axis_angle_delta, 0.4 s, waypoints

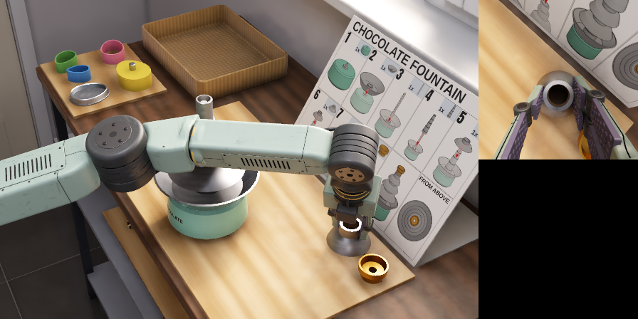R 842 -393 919, 35 21 -91, 50 -87 0, 38. Base. Camera 95 -932 1767, 52 58 -62, 74 -67 0

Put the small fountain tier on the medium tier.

position: 0.0 0.0 0.5; rotation: -0.46 0.36 -0.81 0.1; gripper: 2.9
